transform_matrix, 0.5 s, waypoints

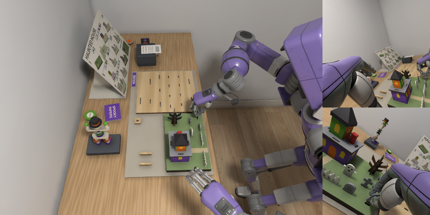R 484 -143 69, 7 0 -100, 100 6 7, 0, tips 15 39 124, 24 53 126, 6 54 125, -10 42 56. L 498 248 230, 12 -57 -82, -70 53 -47, 96, tips 15 12 123, 21 -106 124, 4 -106 125, -13 -107 122. Base. Camera 629 485 887, 2 -62 -78, -100 -4 0
right matrix: -0.061 0.996 0.068 0.484 0.998 0.061 0.002 -0.143 -0.002 0.068 -0.998 0.069; gripper: 0.000; thumb: 0.015 0.039 0.124; index: 0.024 0.053 0.126; middle: 0.006 0.054 0.125; ring: -0.010 0.042 0.056
left matrix: -0.701 -0.703 0.121 0.498 -0.631 0.532 -0.565 0.248 0.333 -0.472 -0.816 0.230; gripper: 0.096; thumb: 0.015 0.012 0.123; index: 0.021 -0.106 0.124; middle: 0.004 -0.106 0.125; ring: -0.013 -0.107 0.122
base: 0.000 0.000 0.000

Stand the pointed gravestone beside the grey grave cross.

right matrix: -0.029 0.995 0.093 0.483 1.000 0.028 0.004 -0.143 0.001 0.093 -0.996 0.063; thumb: 0.017 0.051 0.120; index: 0.023 0.047 0.123; middle: 0.005 0.049 0.122; ring: -0.010 0.043 0.056
